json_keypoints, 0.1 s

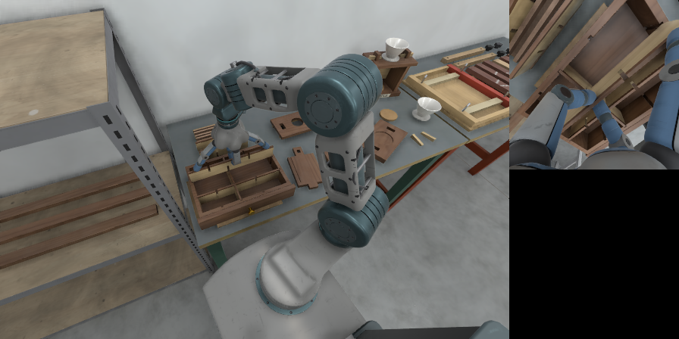R 442 -47 964, -1 0 -100, -99 13 1, 0, tips 0 -9 156, 119 0 142, 0 8 157, -119 0 142. Base. Head -30 54. Camera 3 126 1547, 51 -29 -81, -50 -86 0
{"arm": {"points": [443.0, -46.3, 1083.6, 451.9, -48.1, 963.6, 432.1, -45.4, 963.7], "thumb": [0.0, -9.1, 156.3], "index": [119.1, 0.0, 142.0], "middle": [0.0, 8.5, 157.3], "ring": [-119.3, 0.0, 141.5]}, "base": [0.0, 0.0, 0.000], "head": [-0.526, 0.944]}

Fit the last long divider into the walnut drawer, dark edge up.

{"arm": {"points": [443.0, -46.3, 1074.6, 451.9, -48.1, 954.5, 432.1, -45.5, 954.6], "thumb": [0.0, 19.2, 134.9], "index": [112.5, 0.0, 146.8], "middle": [0.0, -33.5, 117.3], "ring": [-113.1, 0.0, 146.2]}}
